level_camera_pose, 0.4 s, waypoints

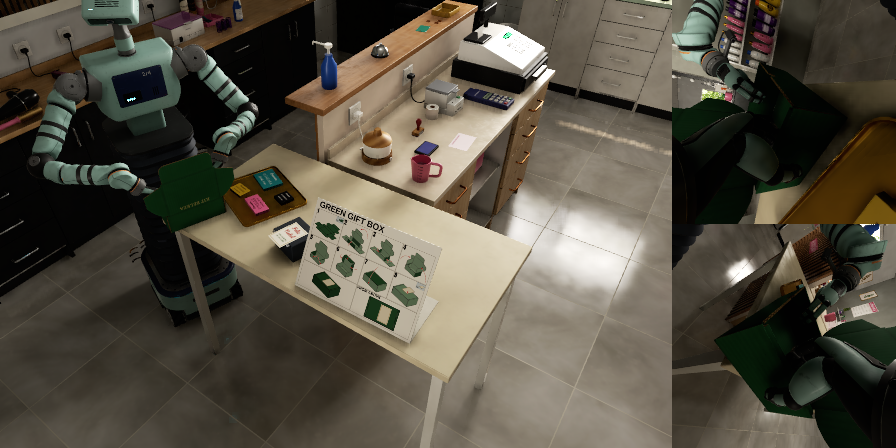R -662 1198 1476, 19 93 -30, 86 -1 51, 24, tips 13 21 105, 18 58 105, 4 58 105. L -489 1200 1595, 24 90 -35, 81 1 59, 25, tips 11 -21 105, 18 -58 106, 3 -58 105. Base. Camera 2113, -1 65 76, 100 2 0
R335800619519593470586499551024t500500500i500500500m500500500 L378800649524590465581501559025t500500500i500500500m500500500 B500500500

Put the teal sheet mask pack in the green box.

R328783623515596477592495538026t499499500 L379784655515596477576504565026t501501500i500499500
